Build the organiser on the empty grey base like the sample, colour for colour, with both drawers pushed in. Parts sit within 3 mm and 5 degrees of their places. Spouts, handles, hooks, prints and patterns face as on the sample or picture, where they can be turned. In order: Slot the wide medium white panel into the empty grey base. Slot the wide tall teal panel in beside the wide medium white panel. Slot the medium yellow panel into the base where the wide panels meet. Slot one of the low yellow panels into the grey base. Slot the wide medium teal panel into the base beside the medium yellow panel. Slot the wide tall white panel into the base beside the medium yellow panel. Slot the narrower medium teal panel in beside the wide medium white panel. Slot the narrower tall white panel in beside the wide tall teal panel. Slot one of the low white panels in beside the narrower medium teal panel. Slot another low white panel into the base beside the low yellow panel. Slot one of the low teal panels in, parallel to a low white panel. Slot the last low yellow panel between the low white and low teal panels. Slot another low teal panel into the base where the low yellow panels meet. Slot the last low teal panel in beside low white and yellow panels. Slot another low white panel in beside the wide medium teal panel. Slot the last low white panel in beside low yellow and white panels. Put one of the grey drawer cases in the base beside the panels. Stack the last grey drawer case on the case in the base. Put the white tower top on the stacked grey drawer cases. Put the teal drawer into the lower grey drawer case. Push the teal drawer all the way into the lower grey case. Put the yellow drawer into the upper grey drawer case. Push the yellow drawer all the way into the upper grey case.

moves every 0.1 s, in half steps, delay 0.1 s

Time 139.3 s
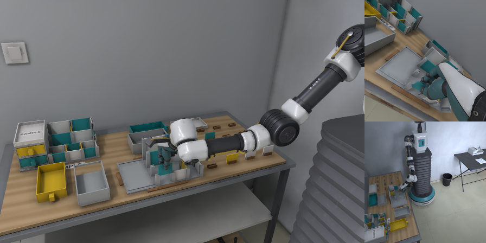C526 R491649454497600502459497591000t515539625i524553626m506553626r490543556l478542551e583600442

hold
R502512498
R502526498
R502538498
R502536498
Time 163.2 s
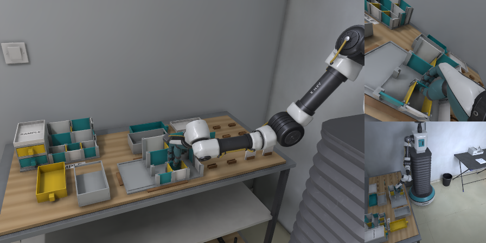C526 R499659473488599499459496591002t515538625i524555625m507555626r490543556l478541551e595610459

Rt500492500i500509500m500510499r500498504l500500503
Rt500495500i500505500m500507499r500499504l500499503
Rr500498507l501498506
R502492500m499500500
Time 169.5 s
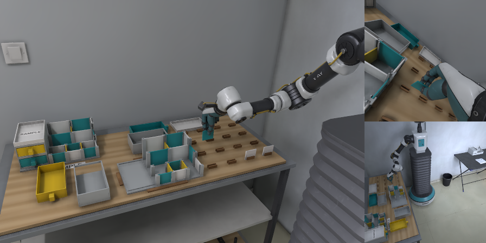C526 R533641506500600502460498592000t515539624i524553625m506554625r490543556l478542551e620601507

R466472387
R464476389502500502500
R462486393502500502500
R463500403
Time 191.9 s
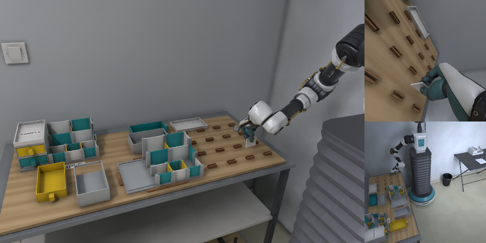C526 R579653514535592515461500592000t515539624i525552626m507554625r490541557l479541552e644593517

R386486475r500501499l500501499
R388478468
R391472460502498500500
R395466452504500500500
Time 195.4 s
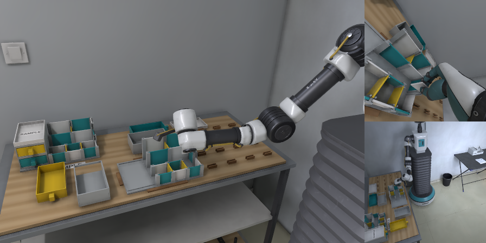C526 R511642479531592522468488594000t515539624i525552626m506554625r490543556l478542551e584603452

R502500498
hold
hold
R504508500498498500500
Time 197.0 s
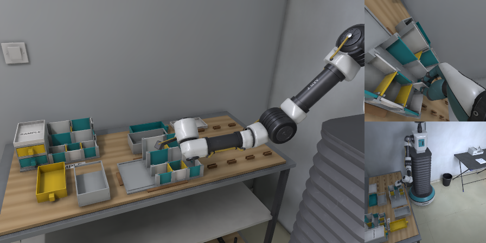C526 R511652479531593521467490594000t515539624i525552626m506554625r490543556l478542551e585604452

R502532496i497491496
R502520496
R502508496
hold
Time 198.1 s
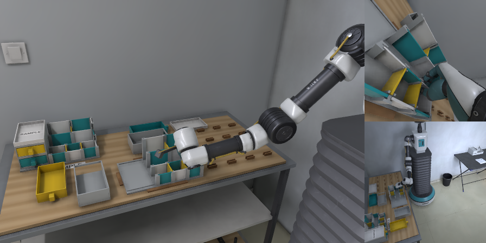C526 R511660479531593521467490594003t515537624i525554626m506556625r490543556l478542551e584603451

Ri500510499m500507500r500497503l501497503
Rt500496500i500506499m500503500r500499505l500499504
Ri500503500r500499503l500499503
R502484500r500500502l501499506
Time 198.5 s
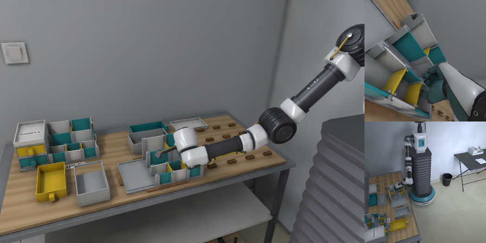C526 R511660478531593521467490594017t515531624i524563625m506563625r490541560l478540554e584603451

R502466500r500501504
R502442500r500500504
R504426500
R504424500
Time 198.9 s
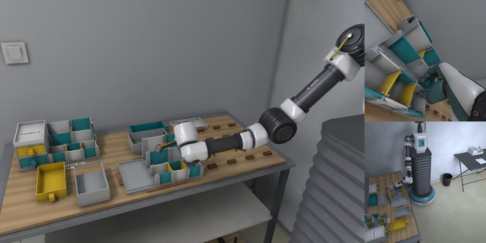C526 R511653479530593521467490594017t515531624i524563625m506562625r490541564l479539559e585603452

R502440500r500499501
R502460500
Rr500499501
R502492498
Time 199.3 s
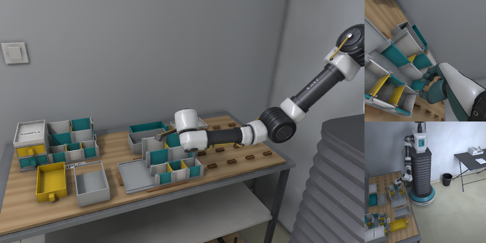C526 R511643479530593521467490594017t515531624i524563625m506562625r490540565l479539559e585603453

hold
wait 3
Rt500493502i500510501m500505501r500500501
Rt498471502i500533499m500523502r499502516l500499504
Rt498451494i499554489m499547495r497523541l499506529
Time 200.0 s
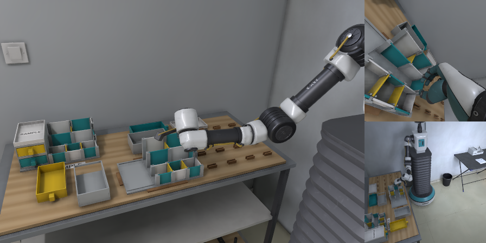C526 R511643479531593521467490594019t515530625i524565626m506563625r490540566l479539559e585603453

Rt500445483i499554482m498557485r495565545l494539545
Rt501460481i497534483m498540485r496587520l491580524
Rt501479486i497515490r500567497l491578495
Rt501493493m499510493r502532489l495544482
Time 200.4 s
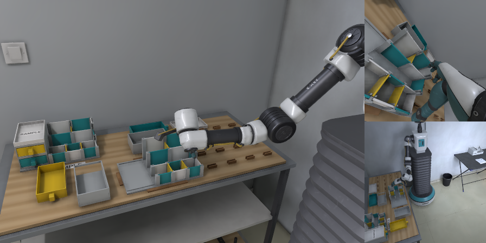C526 R511643479531593521467490594096t514471614i523625611m505621615r486598616l474577606e585603453

Rt501498497r502509495l500512489
Rt501503503i500494505m500494505r501496505l502496504
R502494498498492498500t500512510i500488510m500488510r500489509l503494507
R502494498496482498500i500488509m500488509r500488509
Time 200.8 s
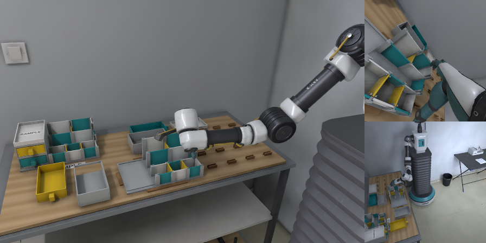C526 R511643479531593521467490594096t515465607i521628608m504629610r488629606l470620589e585603453

R504492498496472498500t500509507i500495504m500495504r500494504
R504490498496464496500t500502502i500499500m500499500r500497502
R504490498494460496500t500498498i500498501m500499500
R504492498494460496500t500498498
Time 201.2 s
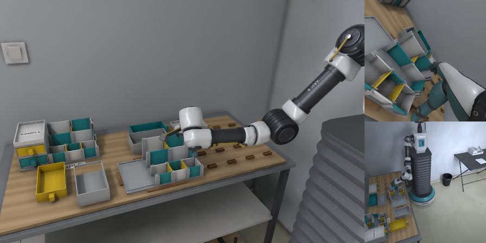C526 R511642479529593523451493587096t515476617i521618617m504618619r488618615l472614595e589606455

R504494498494460496500t500501500m500499501
R504496498494458496500i500501500m500501500
R504496500492458495500t500506502i500498501m500498501
R506498498492458495500t500501501i500501500m499500500
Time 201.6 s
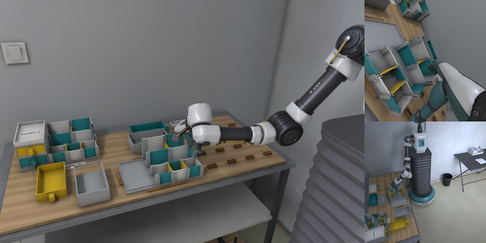C526 R511641479525593527429498571096t515476616i521616618m504617619r488617615l472614595e595610460

R504498498494458496500i501500500m500500501
R504500498494458496500i500501500m500501500
R504500498494458496500
R504500498492460495500
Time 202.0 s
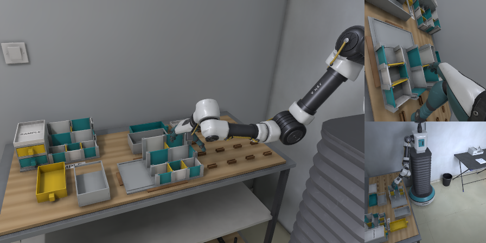C526 R511642479520593530412504548096t515477618i521616618m504617620r488617615l472614595e600612466

R504498500494460496500
R504498500494460496500
R504498498494458496500
R504498498492458495500
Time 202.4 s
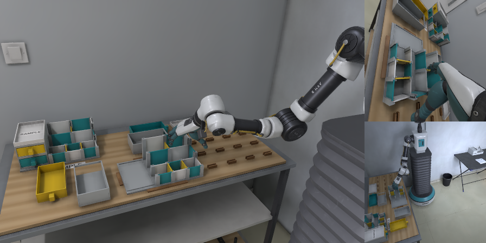C526 R512642479515594531403508522096t515477618i521616618m504617619r488617615l472614595e605612474

R502496498492458495500
R502496500492460495500
R502494500494460496500
R502496498494460496500
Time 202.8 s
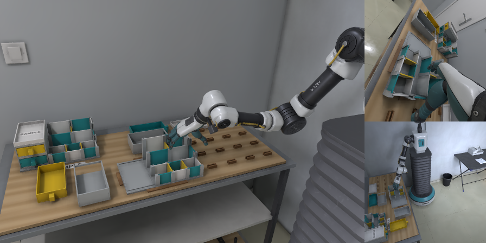C526 R512642479509595530401512494096t515477618i521616618m504617619r488617615l472614595e607610483

R500496498494460496500
R500500498494464496500
R500500498494472496500
R500498498496480498500
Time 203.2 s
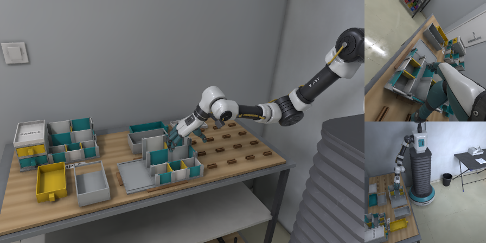C526 R512642479505596529406514468096t515477618i521616618m504617619r488617615l472614595e607607492

hold
R502496498500496500500
R502498498
hold
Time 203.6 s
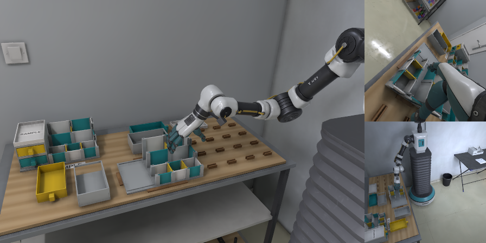C526 R511642479503596528410515459096t515477618i521616618m504617619r488617615l472614595e607605495

hold
hold
hold
R500498498
hold
R500498496
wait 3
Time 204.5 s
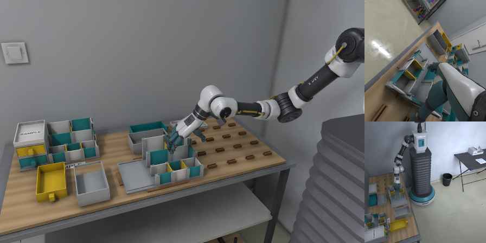C526 R511643479503596528410515459096t515477618i521616618m504617619r488617615l472614595e607605495

B501500500
B504500500
B509500499
R498498498 B514500498
B518501497
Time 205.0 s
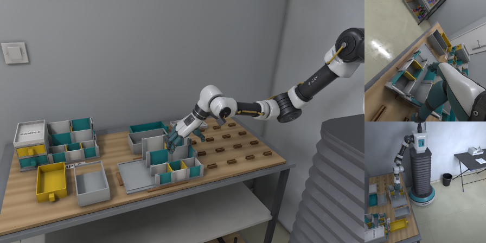C526 R510642478503596527410515459096t515477618i521616618m504617619r488617615l472614595e606605494

B522501497
B527501496
B531501496
B534501495
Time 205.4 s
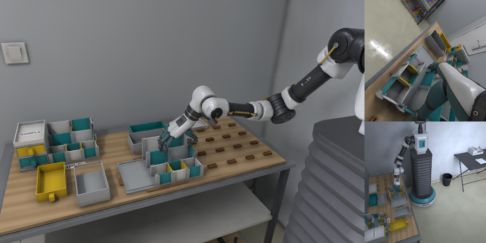C526 R502642476503596527410515460096t515477618i521616618m504617619r488617615l472614595e598605491

B538501495
B542501494
B545501494
B547501494
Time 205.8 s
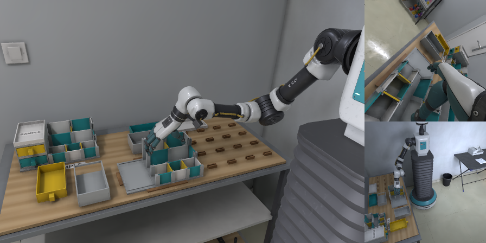C526 R489642473504596527409515461096t515477618i521616618m504617619r488617615l472614595e585605486

B549501493
B551501493
B553501493
B555501493
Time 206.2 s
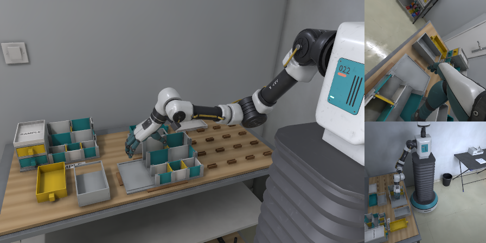C526 R471643468504596527408515463096t515477618i521616618m504617619r488617615l472614595e568605480

B555501492
B555501492
B555501493
B554502493
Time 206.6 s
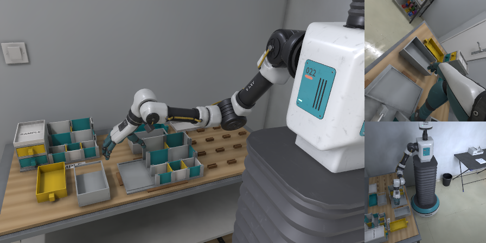C526 R451643464505596527408515465096t515477618i521616618m504617619r488617615l472614595e548605474

B552502493
B552501492
B552501493
B549501493
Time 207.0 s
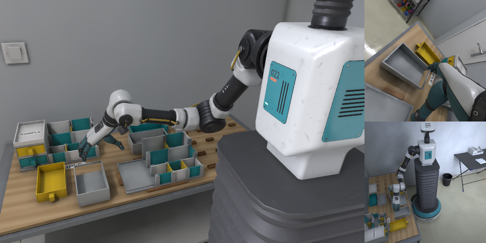C526 R431643460506596527407515467096t515477618i521616618m504617619r488617615l472614595e528605468

B546501494
B543501494
B540501495
B536501495
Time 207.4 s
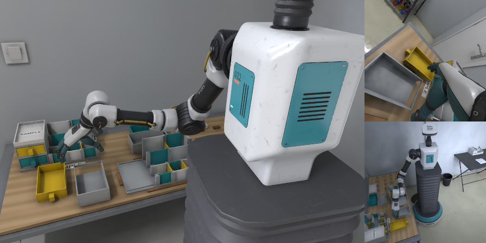C526 R413643457506596527406515469096t515477618i521616618m504617619r488617615l472614595e511605463

B533501495
B530501496
B526500497
B521500497
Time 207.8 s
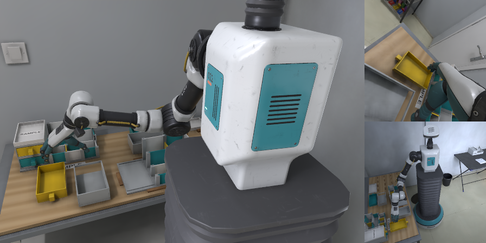C526 R401643455507596527406515470096t515477618i521616618m504617619r488617615l472614595e498605459

B517500497
B511501498
B507500499
hold
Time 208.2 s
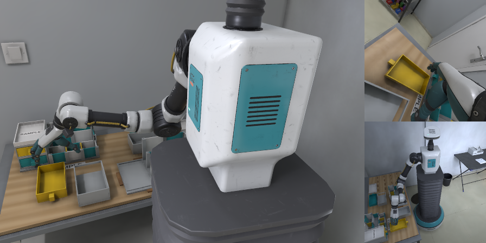C526 R394643454507596527406515471096t515477618i521616618m504617619r488617615l472614595e492605458

hold
R500494502
R487480509500494500500
R474464522498486498500
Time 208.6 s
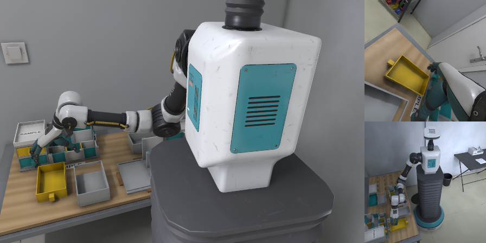C526 R394643454507596527406515471096t515477618i521616618m504617619r488617615l472614595e491605458

R465450544496476498500
R465444562494470496500
R476446574494464498500
R494454578494460498500
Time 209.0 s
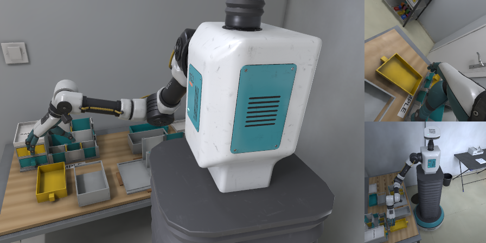C526 R388635461505596526411516458096t515477618i521616618m504617619r488617615l472614595e485596466

R514468579494460496500
R528478576492460495500
R541488571492460495500
R549494568492460495500
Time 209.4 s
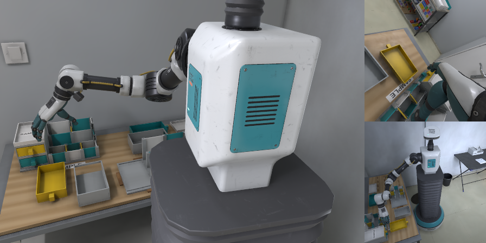C526 R389629477501597523426516435096t515477618i521616618m504617619r488617615l472614595e484580480

R557502564492460495500
R566506563492458495500
R572508557492458495500
R576510554492460495500
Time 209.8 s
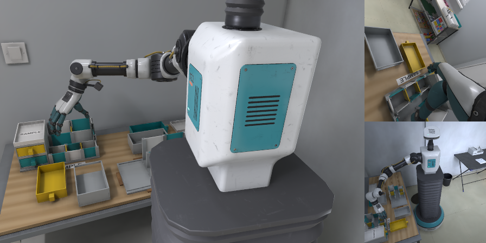C526 R399629490498598518447514417096t515477618i521616618m504617619r488617615l472614595e488566489

R582512552492460495500
R586514553492460495500
R594516551494458496500
R599520547494458496500
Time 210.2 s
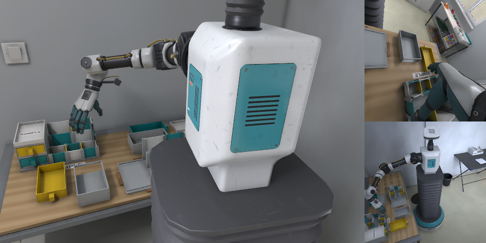C526 R414632501497599513471511405096t515477618i521616618m504617619r488617615l472614595e490557493

R603522544494460496500
R605524542492460493500
R611526542494460494500
R611528538494460496500
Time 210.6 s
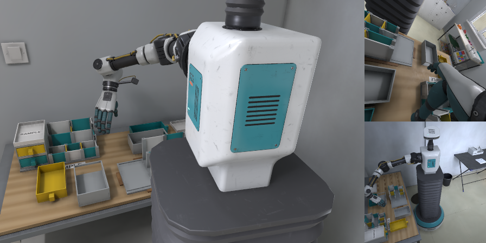C526 R432637511496600507498507400096t515477618i521616618m504617619r488617615l472614595e492553494

R612530534494462496500
R610532530494464496500
R605538524494468496500
R593538521496470496500
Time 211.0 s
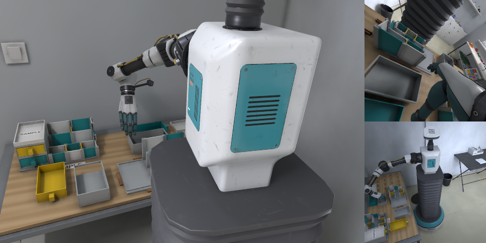C526 R453644519498600502524503403096t515477618i521616618m504617619r488617615l472614595e495554495

R569536511496478496500
R544528505498486498500
R520516499500494498500
hold
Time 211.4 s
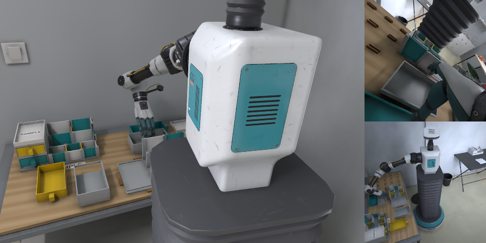C526 R467652522499600499538499408096t515477618i521616618m504617619r488617615l472614595e498561493

hold
hold
hold
hold
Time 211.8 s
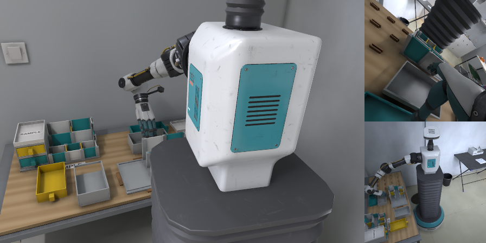C526 R468653523500600499539499408096t515477618i521616618m504617619r488617615l472614595e499563493

R501492492
R501490490
hold
hold
hold
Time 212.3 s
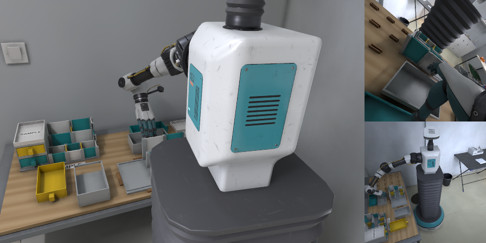C526 R468653522500600500539500408096t515477618i521616618m504617619r488617615l472614595e499561493

R502510496
R500526496502498502500t500505503i500493504m500494504r500496503l500495504
R501536492
R500528494i500493504m500494503r500495503
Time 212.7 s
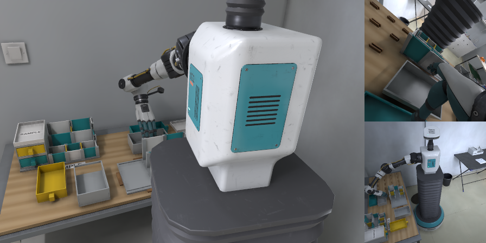C526 R468655522500600500540500408096t515478618i521615619m504616620r488616616l472613596e498565492

R500516494t500507503i500494503m500494503r500495503l500496503
R500504494t500507503i500495503m500494502r500495503l500496503
Ri500499501m500495502r500495503l500494504
R502496494t500504501m500495500r500495501l500494504
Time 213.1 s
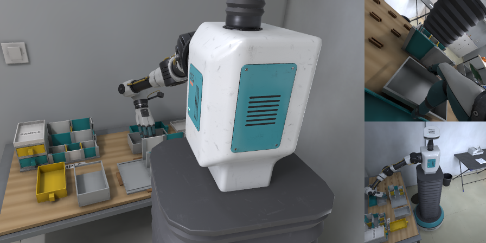C526 R468660522499600500540500408096t515484621i521609623m504608625r488610620l472607600e497571489

R502494494t500503501m500494500r500494501
Rm500495500r500495500l500497502
R502492494t500504501i500496501m500499500r500494500l500497502
R502490494t500514504i500491503m500498501
